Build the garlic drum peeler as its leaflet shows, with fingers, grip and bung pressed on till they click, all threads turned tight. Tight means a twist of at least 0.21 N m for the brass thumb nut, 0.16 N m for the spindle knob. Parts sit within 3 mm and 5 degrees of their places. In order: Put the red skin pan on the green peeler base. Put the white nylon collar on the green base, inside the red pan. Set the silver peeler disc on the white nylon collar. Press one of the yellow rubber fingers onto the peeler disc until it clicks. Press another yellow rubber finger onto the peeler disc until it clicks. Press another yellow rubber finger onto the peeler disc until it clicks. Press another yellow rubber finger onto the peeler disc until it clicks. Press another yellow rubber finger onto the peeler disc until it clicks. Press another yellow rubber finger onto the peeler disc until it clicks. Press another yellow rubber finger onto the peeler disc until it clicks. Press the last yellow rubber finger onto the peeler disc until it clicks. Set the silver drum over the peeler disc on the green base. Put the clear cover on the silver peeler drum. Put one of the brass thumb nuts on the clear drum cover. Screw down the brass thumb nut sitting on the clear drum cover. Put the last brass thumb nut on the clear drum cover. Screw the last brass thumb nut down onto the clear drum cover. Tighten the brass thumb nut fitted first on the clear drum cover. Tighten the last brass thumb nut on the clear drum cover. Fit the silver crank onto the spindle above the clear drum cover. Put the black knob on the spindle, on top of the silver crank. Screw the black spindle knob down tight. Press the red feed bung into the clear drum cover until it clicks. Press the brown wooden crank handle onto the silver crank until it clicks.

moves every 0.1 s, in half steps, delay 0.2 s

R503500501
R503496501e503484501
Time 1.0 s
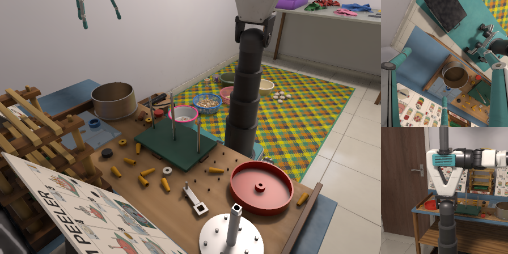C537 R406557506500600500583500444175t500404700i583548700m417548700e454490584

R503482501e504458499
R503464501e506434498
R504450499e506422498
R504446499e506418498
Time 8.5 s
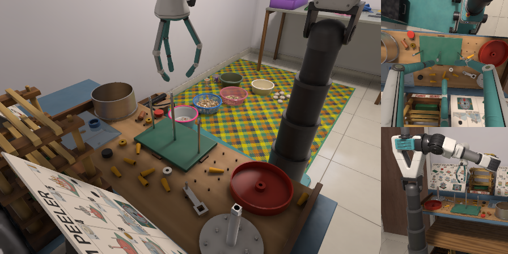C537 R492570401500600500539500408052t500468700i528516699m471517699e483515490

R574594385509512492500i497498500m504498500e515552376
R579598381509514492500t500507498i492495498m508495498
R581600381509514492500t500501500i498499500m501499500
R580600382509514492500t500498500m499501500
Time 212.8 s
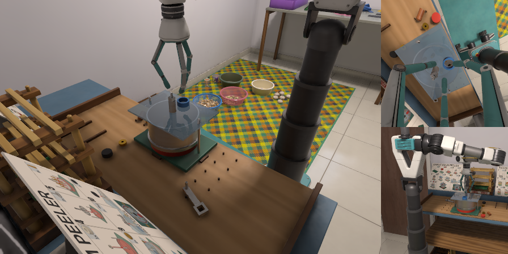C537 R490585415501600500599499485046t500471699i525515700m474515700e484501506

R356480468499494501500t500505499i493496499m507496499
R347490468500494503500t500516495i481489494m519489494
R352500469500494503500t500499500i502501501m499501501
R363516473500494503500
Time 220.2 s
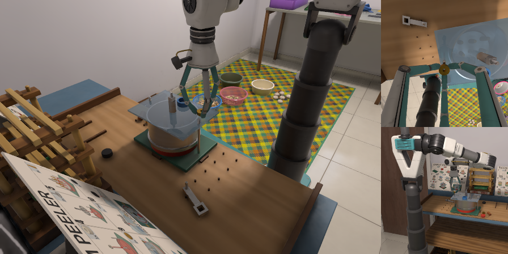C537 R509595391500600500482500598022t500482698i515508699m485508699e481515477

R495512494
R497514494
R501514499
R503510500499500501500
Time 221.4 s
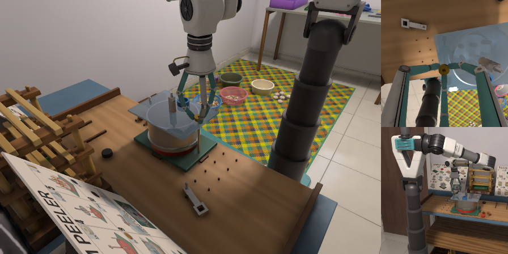C537 R507599389499600499482501598021t500481699i514508699m485508699e481516476

R504502499500594500500
R504502499500632500500
R503502500500648500500
R501502499500652500500
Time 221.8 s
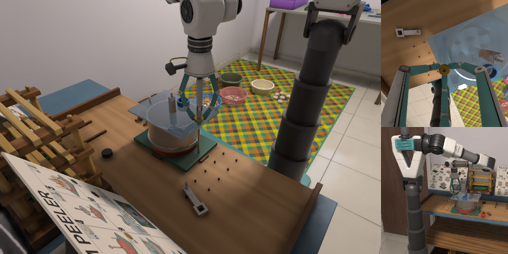C537 R507600389499600500512500599021t500482698i515507699m486509699e482518476

R501502499500654500500
R501502499500654500500
R501502499500654500500
R501502499500654500500m522485490
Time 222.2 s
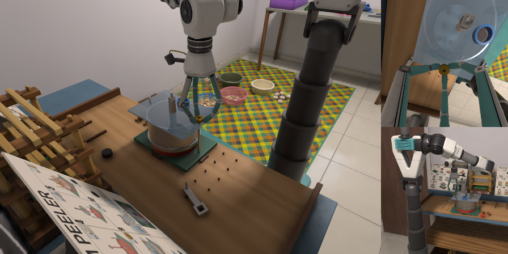C537 R507600389500600500583500556021t500482698i515507699m486509699e484523477

R501502499501654501500
R501502499501656499500
R501502499500656500500
R503502500500654500500
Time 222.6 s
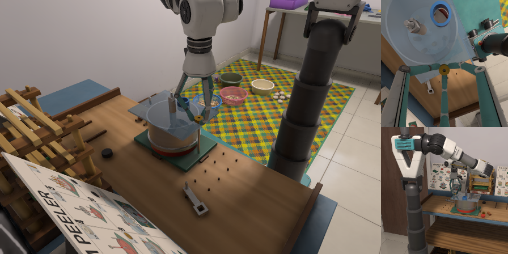C537 R507600389500600500596500472021t500482698i515508699m486508699e488528478

R503502500501654501500i476488490e522530507
R503502500500654500500
R503502500500654500500
R503502500500654500500
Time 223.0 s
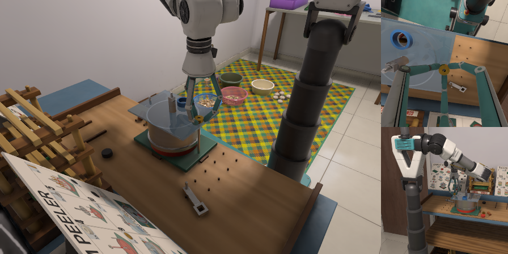C537 R507600389501600500540500409021t500482698i515508699m485508699e492535478

R503502500500654500500e530538503
R501502501500654500500e520524504
R501502501500654500500e507508505
R501502501500654500500e503502506
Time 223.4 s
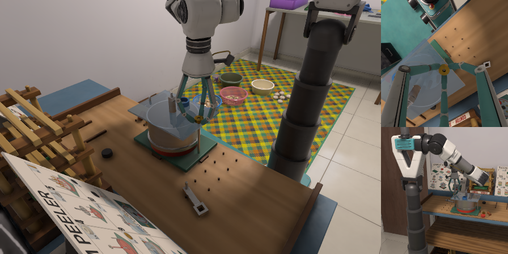C537 R507600389501600499456500410021t500482698i514508699m485508699e497541479

R503502500500654500500e498496504
R503502500500654500500e500498503
R503502500500654500500e503502503
R504502502500656500500
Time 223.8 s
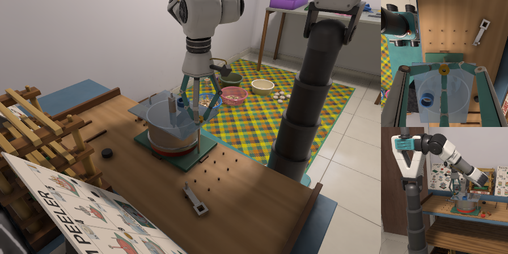C537 R507600389500600499403500476021t500482698i514508699m485508699e499543479

R504502502500646500500t500512497i482490493m517490493e530532497
R503502500500602500500t500504499i494497498m506496498
R503502500500544500500t500499500i501500500m499500500
R503502500501468501500t500499500i501501500m499500500
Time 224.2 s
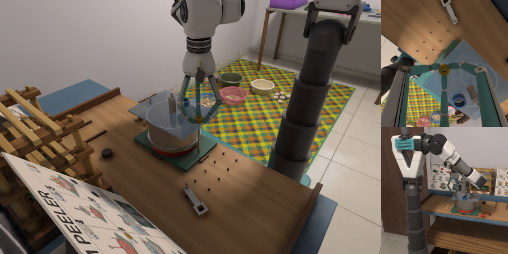C537 R507600389500600499418500557022t500481699i515508699m485508699e501546479

R503502500500408503500t500498500i501501500m499500500
R503502500500368503500t500498500i501501500m498501500
R503502500500352500500t500497500i502501500
R503500500500346500500t500499500
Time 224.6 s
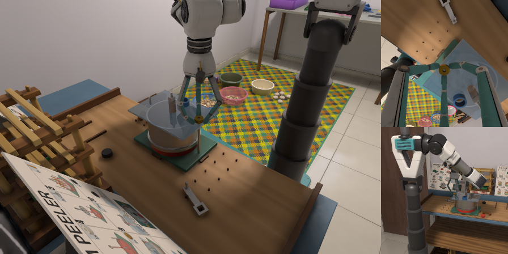C537 R507600389499600500409500542027t500479699i517510699m483509699e501546479

R503500500501346499500i502501500m498501500e455442503
R503500500500346500500i502501500m498502500
R503500500500346500500t500499500i502501500
R503500500500346500500t500499501
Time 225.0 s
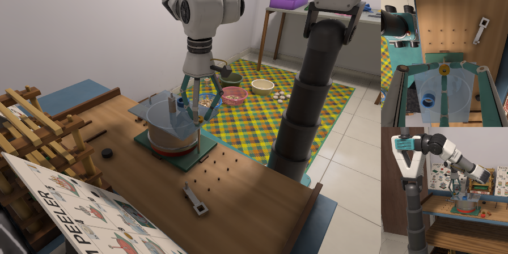C537 R507600389500600500409500458031t500478699i519511699m481510699e494538479

R503500500500346500500
R503500500500346500500
R503500500501346501500
R503500500501346501500
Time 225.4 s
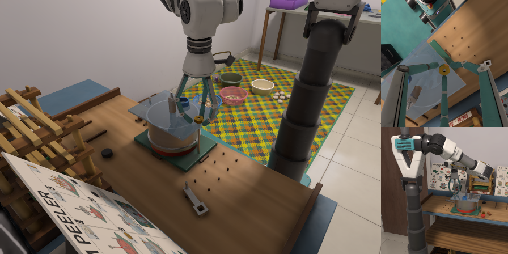C537 R507600389500600499473499404034t500477700i520512699m480512699e489531479

R504500499500346500500
R503502500500346500500e478456496
R503502500500346500500
R503500500500346500500
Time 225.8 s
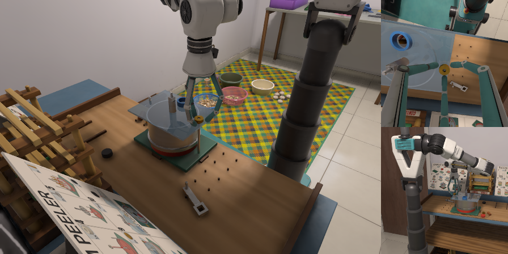C537 R507600389500600500557500418034t500477700i520512699m480512699e486525478

R503500500500346500500
R503500500500346500500
R503502500501346501500
R503500500500346500500
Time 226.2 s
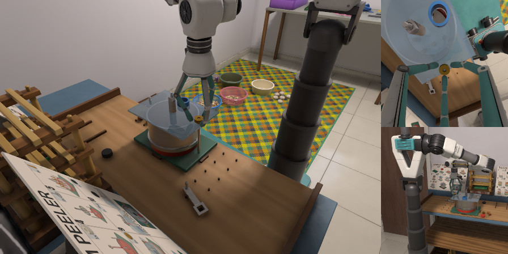C537 R507600389500600500600500491034t500477700i520512699m480512699e483520477

R503500500500346500500
R503500500500346500500
R503502500500346500500
R503500500500346500500
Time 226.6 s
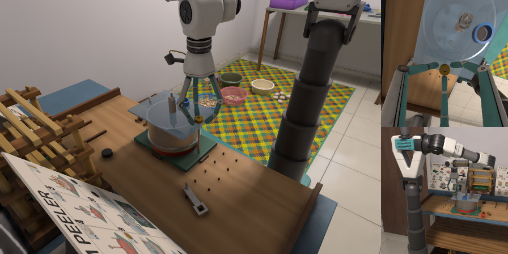C537 R507600389500600500571500570034t500477700i520512699m480512699e481516475

R503500500500352500500t500503500i498499500m502499500e487464498
R503500500500382500500t500509500i493496500m507496500
R503500500500420500500t500511500i490494500m510494500
R503502500500458500500t500504498i495497498m505497498
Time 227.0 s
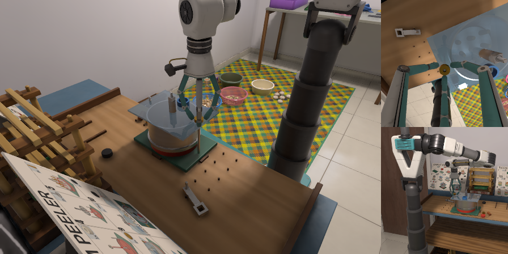C537 R507600389500600500494500600031t500479700i519511699m481511699e479512474

Rt500510495i488492494m514493494
Rt500517493i479487490m523488490
Rt500519493i478487490m523488490
Rt500518494i479487491
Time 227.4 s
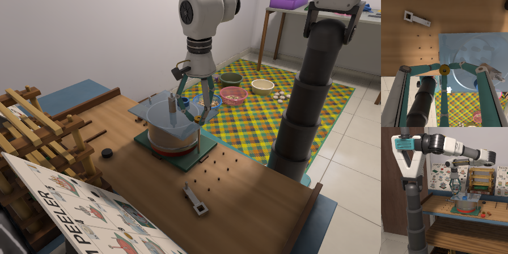C537 R507600389500600500468500595023t500482699i515509699m484509699e478509473

hold
R503500500500526500500t500517494i478487491
R503500500500574500500m523490491
R501500501500618500500
R501500501499644501500
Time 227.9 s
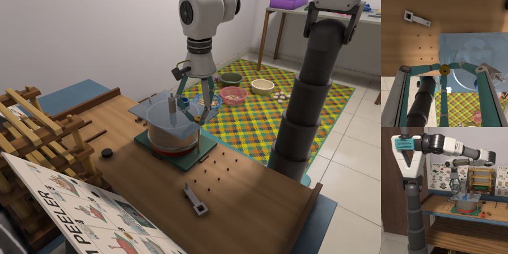C537 R507600389500600500470500595022t500483698i516508699m484508699e479509473

R501500501499654501500i475492491m520485491
R501500501500656500500
R501500501500658500500
R503500500500658500500e508518509
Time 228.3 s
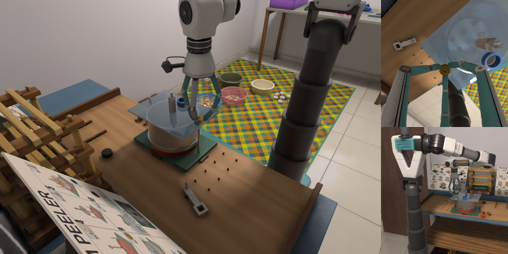C537 R507600389500600500540500591022t500484698i517506698m486510699e480513475

R503500500501658501500
R503500500500656500500
R504500502500656500500
R504500502500658500500
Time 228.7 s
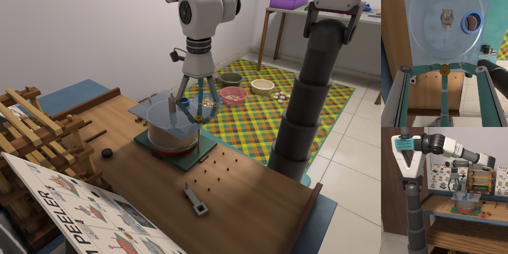C537 R507600389500600500597500526022t500484698i515509699m485510699e482517476

R504500502500658500500
R503500500500658500500
R503500500500656500500t500516495m521484491
R503500500500656500500e514524509
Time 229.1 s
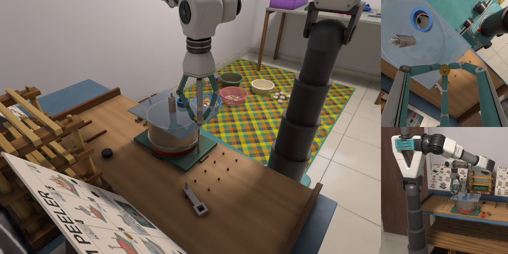C537 R507600389500600500581500441022t500484698i515509699m485510699e484522478

R503500500500658500500
R503500500500658500500
R503500500500658500500
R503500500500656500500
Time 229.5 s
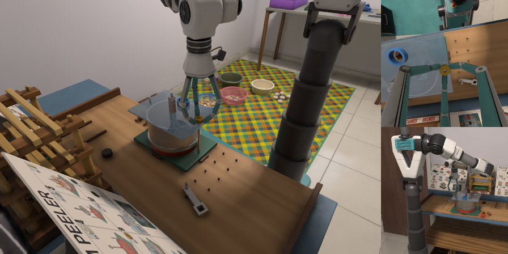C537 R507600389500600500506500400022t500483698i515509699m485509699e487528479

R503500500500656500500
R503500500500658500500e527534503
R503500500501658501500
R503500500501658501500
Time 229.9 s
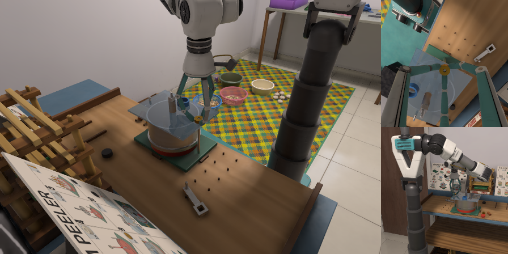C537 R507600389500600499426500432022t500483698i515509699m485509699e491534479

R503500500500656500500
R503500500500656500500
R503500500500628500500t500508498i488495496m511492496e536538498
Rt500501500i500500501m500500501
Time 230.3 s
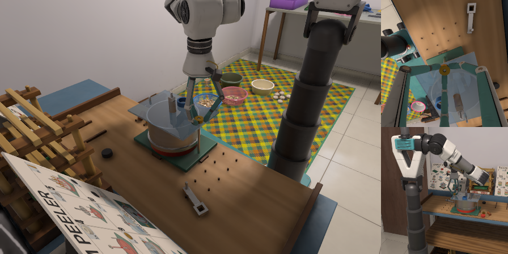C537 R507600389500600500401500515022t500483698i515509699m485509699e497542479

R503500500501506501500t500499500i501500500m499500500
R503502500500434500500t500499500i501501500m499500500
R503502500500384500500t500498499i501501499m499500499
R503502500500358500500t500498499i501501499m498501499
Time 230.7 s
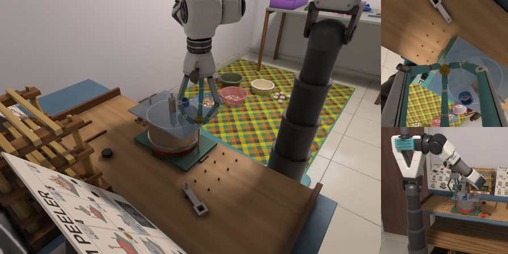C537 R507600389500600500422500563025t500482699i517509700m483510700e502547478

R503502500500350500500t500498500
R503502500500346500500t500498501i502501501
R503500500500346497500t500498501i502501501m498501501
R501500501501346499500e460446501
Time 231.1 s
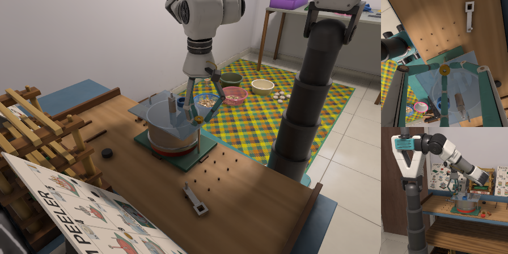C537 R507600389500600500400500497029t500479698i518510698m481511698e496540479

R501500501501346499500t500499500
R503500500500346500500
R503500500500346497500
R503500500500346497500
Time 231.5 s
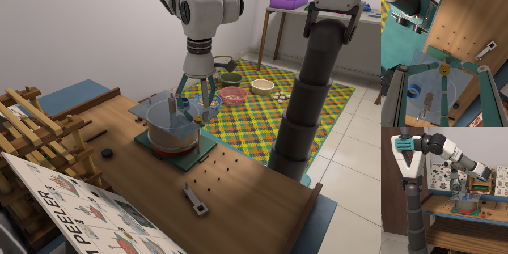C537 R507600389500600501438501422033t500477699i520511699m480511699e490532478

R503500500500346500500
R503502500500346500500
R503502500500346500500
R503502500500346500500
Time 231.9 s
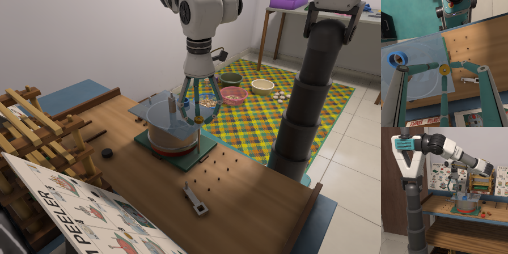C537 R507600389500600501520501402034t500477699i520511699m480511699e486527477

R501500501500346500500
R503500500500346500500
R503500500500346500500e482460498
R503500500500346500500
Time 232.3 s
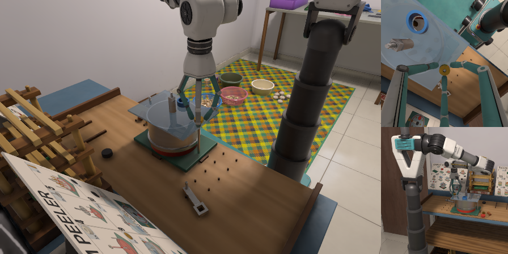C537 R507600389499600501588501452034t500477699i520511699m480511699e484522476

R503500500500346500500
R501502501500346500500
R501502501500346500500
R503502500500346500500
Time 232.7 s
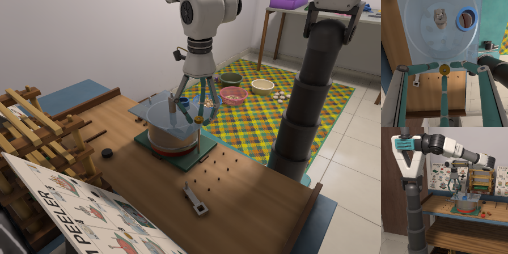C537 R507600389499600500593501537034t500477699i520511699m480511699e481517475

R503500500500346500500
R503500500500346500500
R503500500500366500500t500505500i495498500m505498500
R503500500500400500500t500510500i491495500m510495500
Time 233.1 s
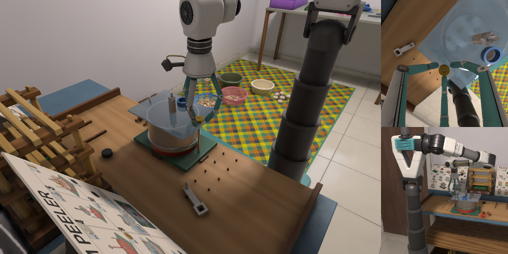C537 R507600389500600500532500595034t500477699i520511699m480511699e480512475

R503502500500440500500t500507500i495497500m505497500
Rt500504498i495497497m506496497
Rt500510495i486491493m516491493
Rt500517493i478486490m524487489
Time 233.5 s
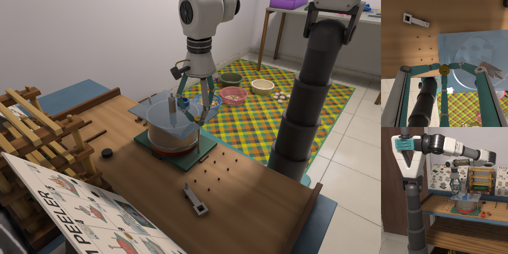C537 R507600389500600499469500595024t500482700i515510700m484509700e479510474

Ri480487491m523488490
hold
R503500500500508500500m523489491
R503500500500550500500
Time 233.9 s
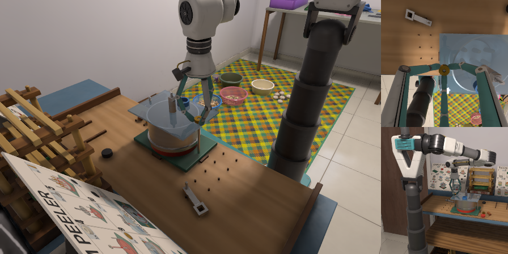C537 R507600389500600500465500594021t500482698i514509698m485508699e479509474

R503500500500596500500e502504509
R504500502500634500500
R503500500500650500500t500513496i482491493m517488493
R503500500501656501500t500510497i485494495m513490495
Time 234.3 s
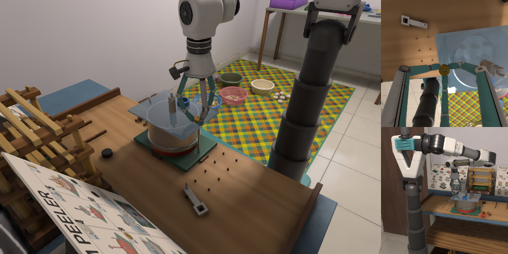C537 R507600389500600500486500599021t500482698i515507698m486510699e479510474

R503500500501658501500t500513496i483492494m515489493
R504500502501658501500t500515496i481490493m519487492
R504500502500658500500t500516494i478489491m521486490
R504500502500658500500
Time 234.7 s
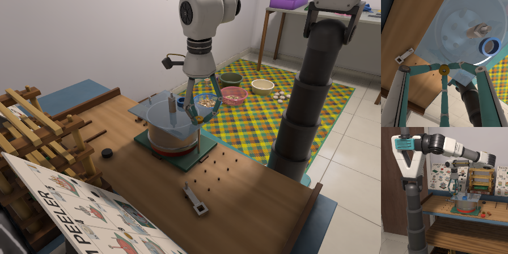C537 R507600389500600500566500575022t500482698i515508698m485509699e480514475

R503500500500658500500e509520510
R503500500501658501500t500516495
R503500500501658501500
R503500500501658501500
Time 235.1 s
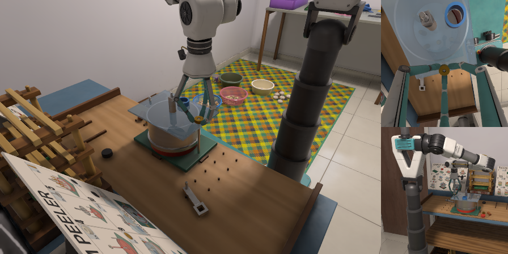C537 R507600389500600500600500496021t500483698i514508698m485509699e483519476

R503500500500658500500
R503500500500658500500
R503500500500660500500
R503500500500658500500e516526509
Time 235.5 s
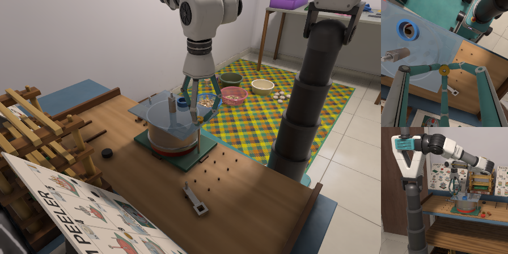C537 R507600389500600501560500420021t500483698i514508698m485509699e485524477

R503500500501658501500
R503500500501658501500
R503500500501658501500
R503500500500658500500
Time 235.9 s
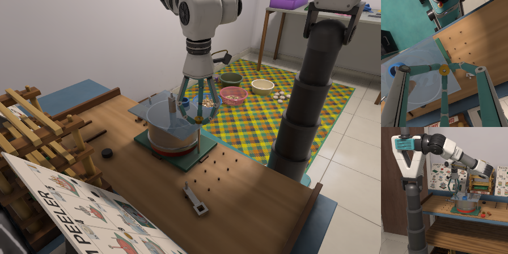C537 R507600389501600500474500403021t500483698i515508698m485509698e488530478

R503500500500658500500e526534508
R503500500500658500500
R503500500501658501500
R503500500501658501500
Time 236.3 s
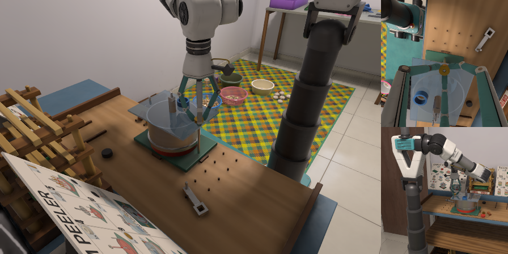C537 R507600389501600500409501459021t500483698i515508698m485509698e493537479

R503500500501650501500t500512497i484491494m516489494
R503500500499606501500t500504499i494497498m505496498
R503500500499546501500t500500499i500501500m499500500
R503500500499468501500t500499500i501501500m499501500
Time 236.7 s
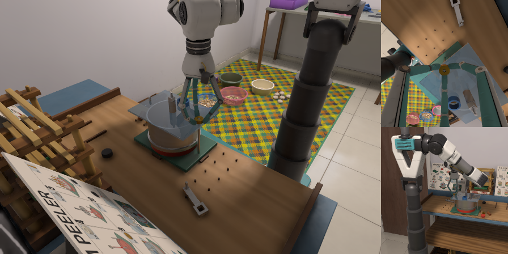C537 R507600389501600500411501545021t500482698i515508698m485509699e500544479

R503500500501406501500t500499500i501501500m499501500e461456505
R503500500501366501500t500498500i501501500m499501500
R501500501501352501500i501500500
R503502500500348500500
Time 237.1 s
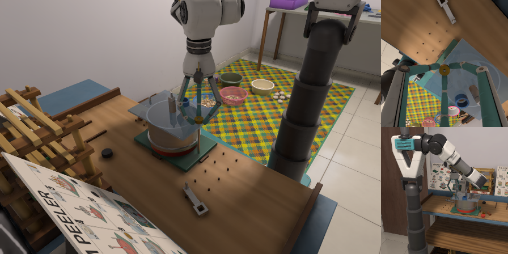C537 R507600389500600499412501547026t500481698i517510699m483510699e500545479

R503500500499346499500t500499501i502501500m498501500
R503500500499346499500t500498501i503501500
R503500500500346500500m498501500
R503502500500346500500i501501501
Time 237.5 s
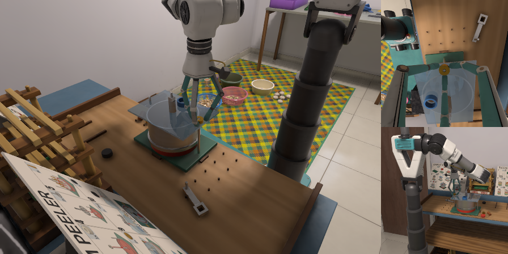C537 R507600389500600500406500465029t500479698i518510699m482511699e493537479

R503500500500346500500t500499501i501501501
R503500503500346500500m499500500
R503500503500346500500
R503500500500346500500e473456497
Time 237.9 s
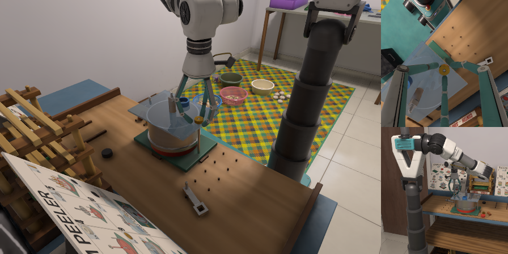C537 R507600389500600500467500406034t500477699i521512700m480512699e489530478

R504500499500346500500
R503500500500346500500
R503500500500346500500
R504500502500346500500
